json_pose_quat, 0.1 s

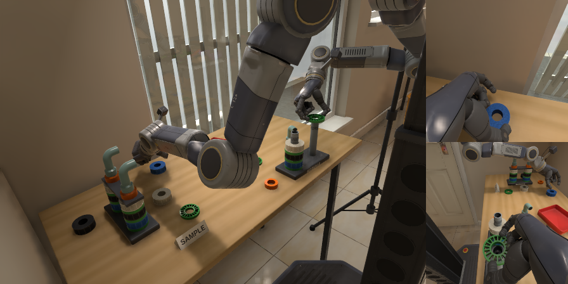R 220 -133 155, -57 20 -80, 34 94 0, 32, tips 15 15 110, 15 79 111, 6 45 63, -10 43 56, -22 42 51. L 590 280 61, 30 -52 -80, -87 -50 0, 43, tips 15 -7 119, 15 -87 120, 6 -44 74, -10 -40 66, -22 -39 59. Base. Camera -208 634 534, 70 -54 -46, -65 -76 -9
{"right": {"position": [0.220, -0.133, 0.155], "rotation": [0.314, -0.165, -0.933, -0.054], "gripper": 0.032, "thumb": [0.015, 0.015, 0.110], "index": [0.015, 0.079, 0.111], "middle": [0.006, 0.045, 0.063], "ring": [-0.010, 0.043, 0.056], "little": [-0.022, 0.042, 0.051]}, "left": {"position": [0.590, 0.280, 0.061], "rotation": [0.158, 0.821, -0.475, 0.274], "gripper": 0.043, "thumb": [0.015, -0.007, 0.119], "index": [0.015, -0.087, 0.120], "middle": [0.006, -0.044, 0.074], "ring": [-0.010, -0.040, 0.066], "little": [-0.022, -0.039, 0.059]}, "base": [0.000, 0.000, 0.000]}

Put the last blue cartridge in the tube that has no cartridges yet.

{"right": {"position": [0.221, -0.134, 0.153], "gripper": 0.017, "thumb": [0.015, 0.025, 0.109], "index": [0.016, 0.069, 0.108], "ring": [-0.011, 0.042, 0.056]}, "left": {"position": [0.590, 0.281, 0.037], "rotation": [0.158, 0.821, -0.475, 0.275], "index": [0.015, -0.086, 0.121], "little": [-0.021, -0.039, 0.059]}}
